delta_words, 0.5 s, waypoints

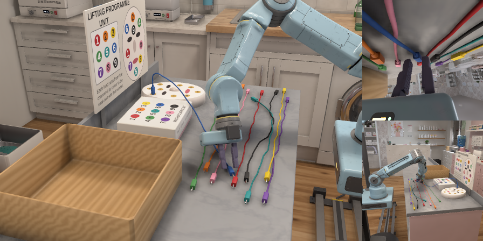R 133 531 832, 11 82 -56, 98 0 19, 20. Base. Camera 554, 0 44 90, 100 0 0

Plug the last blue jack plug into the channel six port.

R left 2 down 8 close 20
